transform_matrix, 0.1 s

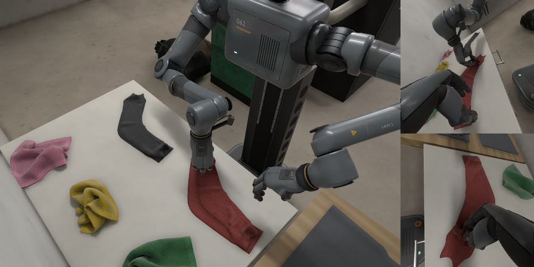R 407 55 165, -37 -34 -87, 63 60 -50, 0, tips 16 48 120, 25 59 124, 6 61 125, -13 54 121. L 398 307 243, 0 0 -100, -37 93 0, 43, tips 16 -17 124, 26 -76 125, 6 -77 125, -15 -77 121. Base. Camera 840 459 953, -47 -48 -74, -71 71 0
right matrix: -0.687 0.626 -0.369 0.407 0.726 0.598 -0.338 0.055 0.009 -0.500 -0.866 0.165; gripper: 0.000; thumb: 0.016 0.048 0.120; index: 0.025 0.059 0.124; middle: 0.006 0.061 0.125; ring: -0.013 0.054 0.121
left matrix: -0.930 -0.367 0.003 0.398 -0.367 0.930 -0.004 0.307 -0.001 -0.004 -1.000 0.243; gripper: 0.043; thumb: 0.016 -0.017 0.124; index: 0.026 -0.076 0.125; middle: 0.006 -0.077 0.125; ring: -0.015 -0.077 0.121
base: 0.000 0.000 0.000

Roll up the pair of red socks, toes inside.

right matrix: -0.687 0.577 -0.441 0.415 0.727 0.547 -0.416 0.061 0.001 -0.606 -0.795 0.159; thumb: 0.022 0.075 0.104; index: 0.023 0.037 0.114; middle: 0.006 0.048 0.119; ring: -0.013 0.053 0.121
left matrix: -0.930 -0.367 0.003 0.398 -0.367 0.930 -0.004 0.307 -0.001 -0.005 -1.000 0.243
